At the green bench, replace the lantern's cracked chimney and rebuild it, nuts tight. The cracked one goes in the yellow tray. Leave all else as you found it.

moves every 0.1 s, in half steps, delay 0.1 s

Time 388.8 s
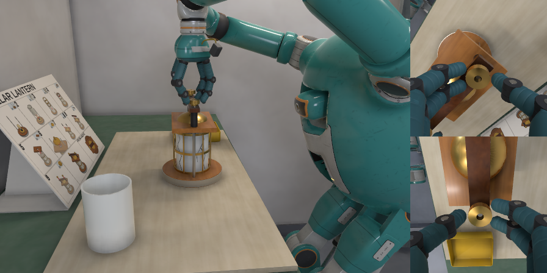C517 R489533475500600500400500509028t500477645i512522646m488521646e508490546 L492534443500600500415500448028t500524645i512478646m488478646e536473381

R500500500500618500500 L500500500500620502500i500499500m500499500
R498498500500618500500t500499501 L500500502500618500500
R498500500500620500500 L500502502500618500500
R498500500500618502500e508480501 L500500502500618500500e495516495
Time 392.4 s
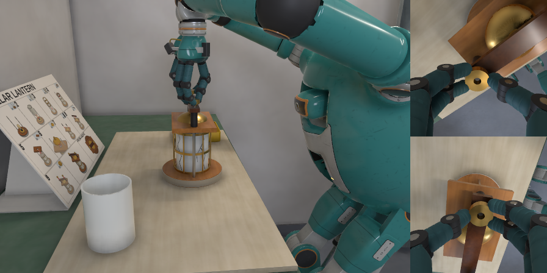C517 R488534475500600500584500554017t500483644i512518646m488517646e512480546 L493535444500600500538500593017t500518644i512484645m488483646e531485379

R500496500500382500500 L500496502500382500500
R500496500500382500500 L500496502500382500500
R500496502500382500500 L500496502500382500500
R500496502500382500500 L500496502500382500500e510476503
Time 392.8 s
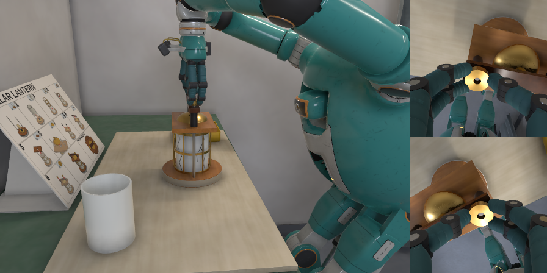C517 R488534475500600500513500599017t500483644i512518646m488517646e510484546 L492535443500600500453500588017t500518644i512484646m488482646e532481380

R500496502498382500500 L500496502500380500500
R500496500498382500500e498512502 L500496502500380500500
R498496500500382500500 L500496502500382500500
R498496500500380500500 L500496502500382500500
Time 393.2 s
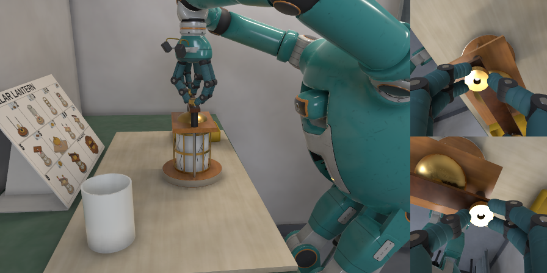C517 R488534476500600501432500573017t500483644i512518646m488517646e509488546 L492535443500600500402500520017t500518644i512484646m488482646e534476380

R500496498498380500500 L498496500500380500500
R498496498498382500500e496510499 L498496502500382500500e513472508
R498496498500382500500 L498496502500382500500
R498496498500382500500 L498498500500382500500
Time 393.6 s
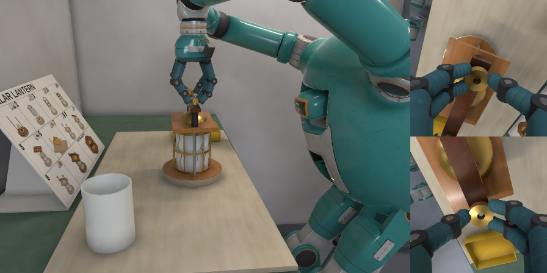C517 R488534476500600500400500494017t500483644i512518646m488517646e508491546 L493534443500600500423500437017t500518644i512484646m488483646e536471382

R498498498500380498500 L498500500500380500500
R498498498498382498500 L500500502500382500500
R499498496498388500500e498508498 L500500502500388500500e512474514
R501498496500430500500 L498498502500430500500
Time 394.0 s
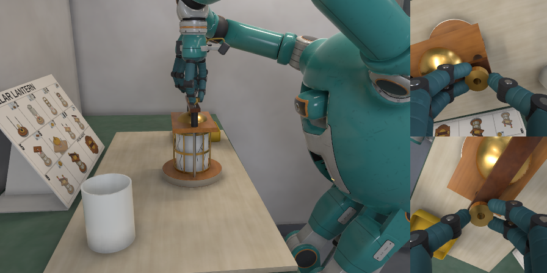C517 R488533476500600500440500420017t500483644i512518646m488517646e507494546 L493534443500600500499500400017t500518644i512484646m488483646e539466384

R501494496500476500500 L498496502500476500500
L498496500
R501496496498500500500
hold
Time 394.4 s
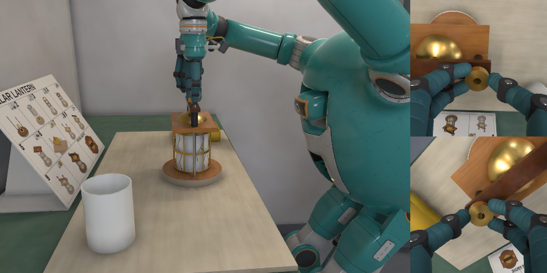C517 R488533476500600500449500414017t500483644i512518646m488517646e507494546 L493533443500600500510500401017t500518644i512484646m488483646e539465384

Rt500523489i500480492
R501496496t500522490i500481492 L498498500t500480491i500516494
R501484496t500520491i500483493m500485494 L498486500t500482492i500514494m500517493
R501470496500506500500t500518493i500484494m500486495 L500470498500506500500t500483493i500513495m500515494
R498460504500528500500t500517493i500485494m500487495e510462499 L509456489500526500500t500486495i500511496m500513495
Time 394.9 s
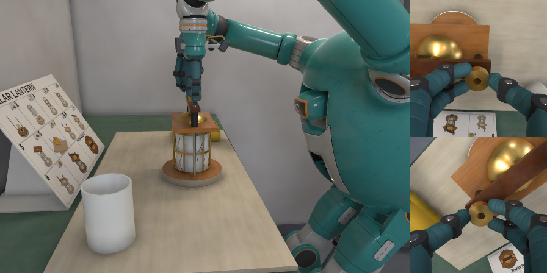C517 R488531476500600500449500414018t500483644i512518646m488517646e508492545 L493531443500600500510500400017t500518644i512484646m488482646e540464385

R494458513500554500500t500511496i500489496m500492497e515452510 L521452478500548500500t500491497i500507498m500510497
R491466521500570502500t500511496i500490496e516462514 L530466474500564500500m500509497
R489480521500576502500i500490497m500493498e512480518 L534490470500574500500t500489496
R489492521500576500500m500492497e508486513 L535518466500580500500t500488495i500509497m500511496
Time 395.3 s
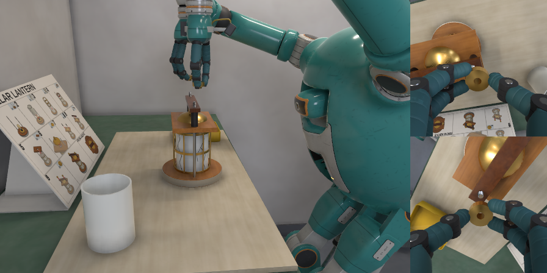C517 R487523479500600500419500441019t500482645i512518646m488517646e511485548 L498523439500600500472500404018t500519645i512484646m488482646e544464377

R489494521500576500500t500513495i500489496m500491497 L535536464500584500500t500486494i500510496m500512495
R491498521500576500500t500515494i500487495m500489496 L541554463500594500500i500511496m500513495
R491504521500576500500 L543572461500598500500
R489510521500580500500 L539584465500588500500e515542449
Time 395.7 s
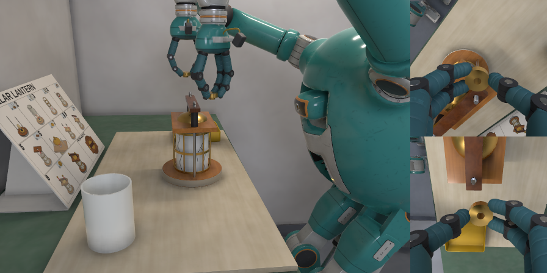C517 R484523484500600500400500502018t500482645i512518646m488517646e512483551 L507535430500600500414500449018t500519644i512484646m488482646e547472366

R489518523500588500500 L532594470500572500500e509540463
R489524527500594502500 L521600480500548500500e497540477
R488528529500600502500 L511604489500526500500
R486528528500602500500e509496521 L504604497500510500500
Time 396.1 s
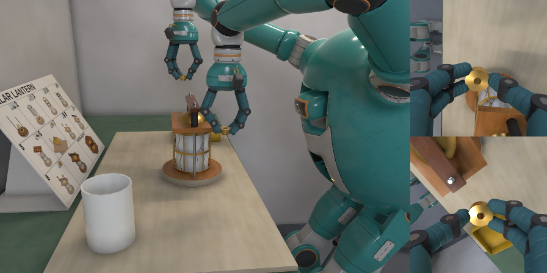C517 R482526489500600500418500558018t500482645i512518646m488517646e514483556 L512553425500600500401500484018t500519644i512484646m488482646e547481360

R486530530500604500500 L502608498
R486528528500604500500 L500606500500500500500
R488530529500604500500 L500604500
R488528529502602500500 L498584500
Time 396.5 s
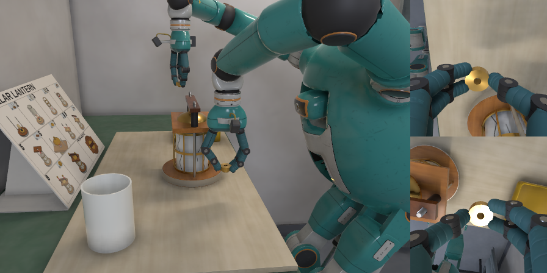C517 R479533495501600500482500598018t500482645i512518646m488517646e516484561 L512577425501600500401501487018t500519644i512484646m488482646e540492361

R486528528502604502500e510498517 L500562500e485528508
R487530527500604502500e508506519 L500540500e489516511
R489532527500604502500e506510519 L500524500
R488540529500602500500e504508515 L500510500t500491497i500506498m500508497
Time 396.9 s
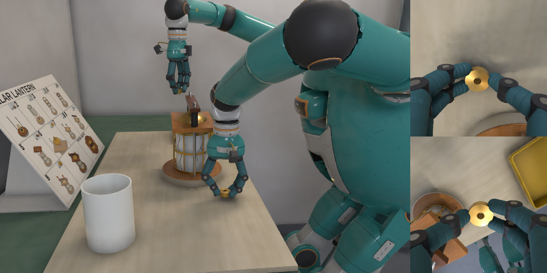C517 R476539501500600500556500583018t500482645i512518646m488517646e517485565 L512589425500600500401500487018t500519644i512484646m488482646e538497363

R489550527500600500500
R491570521500576500500 Lt500489496i500507497m500509497
R494592513500548500500 Lt500490496i500507498
R497606508500530500500t500512496i500489496m500491497 Lt500488495i500508497m500510496
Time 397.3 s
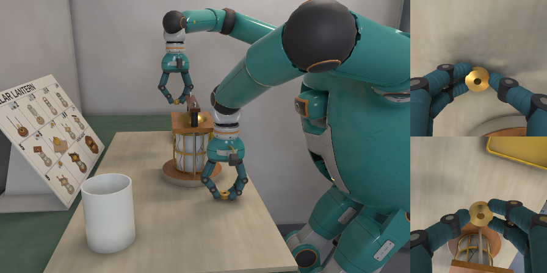C517 R474553507500600500594500533018t500482645i512518646m488517646e517490568 L512590425500600500401500487018t500519644i512484646m488482646e538497363

R498606504500520500500t500510496i500490496m500492497 Lt500487495i500509497m500512496
R499606504500516500500t500512496i500489496m500491497 Lt500486495i500510497
R498600504500514502500t500514494i500488495m500490496e489538495
R500584502500510502500t500515494i500487495m500489496
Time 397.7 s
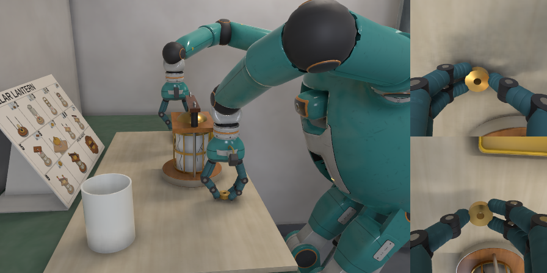C517 R474576508500600500598500518019t500482645i512518646m488517646e514499567 L512590425500600500401500487018t500519644i512484646m488482646e538497363

R500560502498506500500
R500540500498504500500t500512495i500489496m500492497
R500524500t500510497i500491498m500494498
R500510500
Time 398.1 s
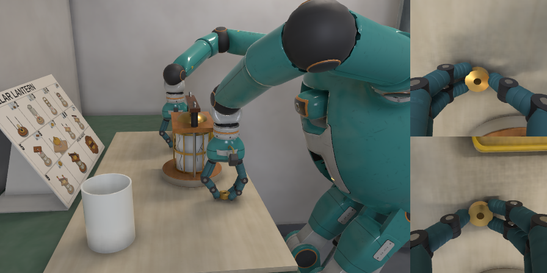C517 R473588508500600500599500514018t500482645i512518646m488517646e513504566 L512590425500600500401500487018t500519644i512484646m488482646e538497363

Ri500491497
Rt500512496i500489496m500492497
Rt500513495i500488496m500490497
Rt500511496i500490497m500492498 Lt500489496i500507497m500509497
Rt500504499i500497499m500497499 Lt500496499i500503499m500503499
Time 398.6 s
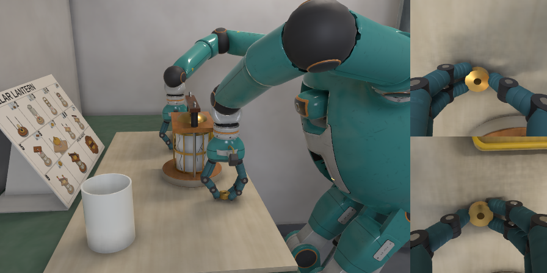C517 R473589508500600499599500514019t500482645i512518646m488517646e513504566 L512590425500600500401500487018t500519644i512484646m488482646e538497363

R500500502t500499500i500501500m500501500 L500500500t500501500i500499500m500499500
Rt500498500i500502500m500502500 Lt500502500i500498500m500498500
Rt500496500i500503500m500503500 Lt500503500i500497500m500497500
R500500500t500496500i500504500m500504500 Lt500504500i500496500m500496500
R500496500t500490500i500509500m500511500 Lt500507500i500491500m500493500
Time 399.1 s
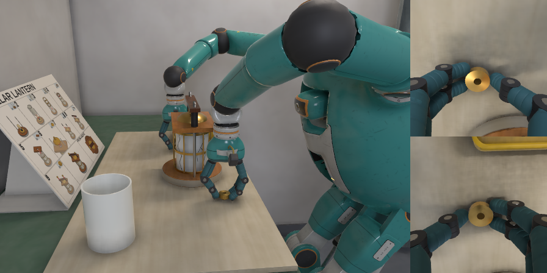C517 R473589508500600500599500514026t500478645i512522646m488521646e513504566 L512590425500600500401500487025t500523645i512481646m488479646e538497363

R500474500i500507500m500508500 Lt500505501i500492501
R500448498t500494500
R501420492
R504402484
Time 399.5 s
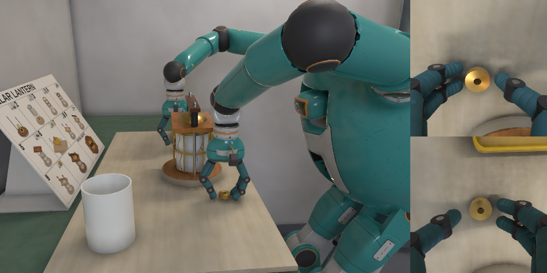C517 R473581508500600499599500514041t500470646i512529646m488529646e514499567 L512590425500600500401500487037t500527646i512474647m488473646e538497363

R507394481e509450495
R507394481e505450489
R507394481e508454487 Lt500501500
R505392478e507452481
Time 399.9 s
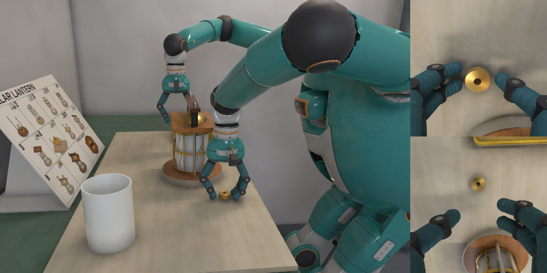C517 R475555503500600499599500514042t500470646i512529646m488529646e516489566 L512589425500600500401500487037t500528646i512473647m488473646e538497363

R508398473
R513402459502500500500
R520420440
R526436423
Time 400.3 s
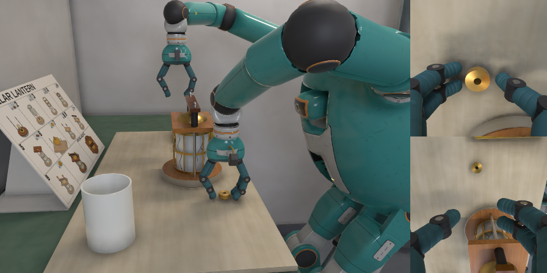C517 R478534494500600500599500514042t500470646i512529646m488529646e516480559 L512589425500600500401500487038t500528646i512473647m488473646e538497363

R532462407
R533486399
R533500397
R535504402e492486418
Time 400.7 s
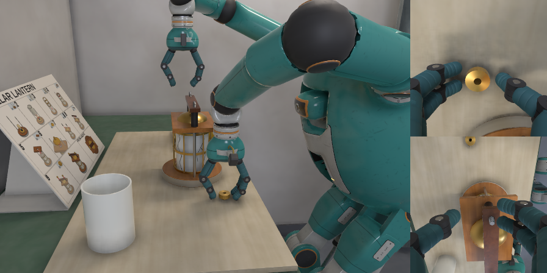C517 R485529473500600500599500514042t500470646i512529646m488529646e513477542 L512590425500600500401500487038t500528646i512473647m488473646e538497363

R529506417e497488429
R522508438e497498447
R512506467
hold
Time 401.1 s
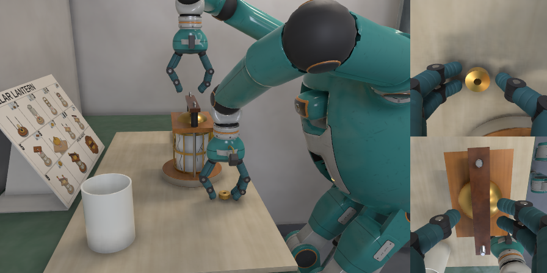C517 R490531460500600500599500514042t500470646i512529646m488529646e512475531 L512589425500600500401500487038t500528646i512473647m488473646e538497363

hold
R500500500
R500504498
R500522498
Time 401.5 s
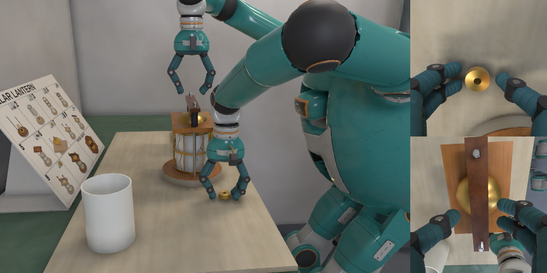C517 R490531459500600500599500514042t500470646i512529646m488529646e512475531 L512589425500600500401500487038t500528646i512473647m488473646e538497363

R500540498
R500538498
R500522500
R500510500
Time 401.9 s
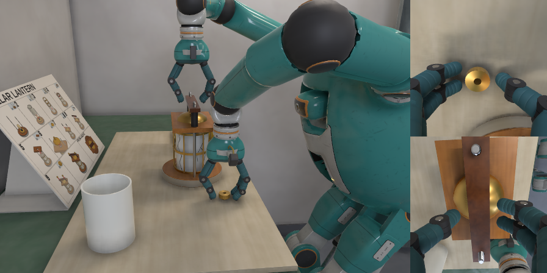C517 R490537459500600500599500514042t500470646i512529646m488529646e511478531 L512590425500600500401500487038t500528646i512473647m488473646e538497363

hold
hold
hold
Rt500508500i500492500m500493500
Rt500512500i500489500m500489500
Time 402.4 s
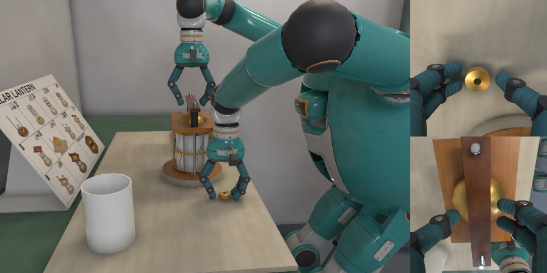C517 R490538459500600500599500514035t500474646i512526646m488526646e511479531 L512590425500600500401500487038t500528646i512473647m488473646e538497363

Rt500512500i500488500m500489500
Rt500503499i500498500m500499500
Rt500507497i500495498m500495498
Rt500514494i500490496m500490497
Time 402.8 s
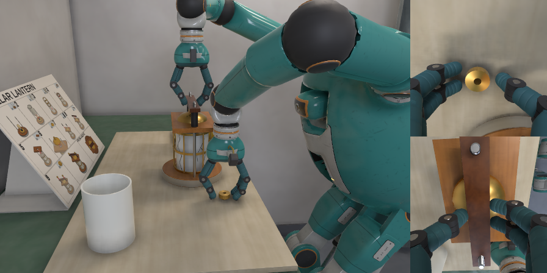C517 R490538459500600500599500514023t500480645i512520647m488521646e511479531 L512590425500600500401500487038t500528646i512473647m488473646e538497363

Rt500516493i500487495m500487496
Rt500515494
Ri500487496
hold
hold
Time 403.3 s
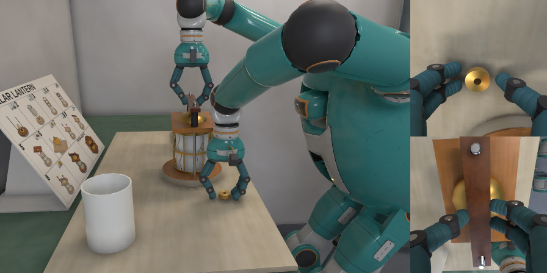C517 R490538459500600500599500514021t500482644i512519646m488519646e511479531 L512590425500600500401500487038t500528646i512473647m488473646e538497363

R500492500 L502474500
R500480500 L502444500
R502460500 L500420500
R498448502 L500408500
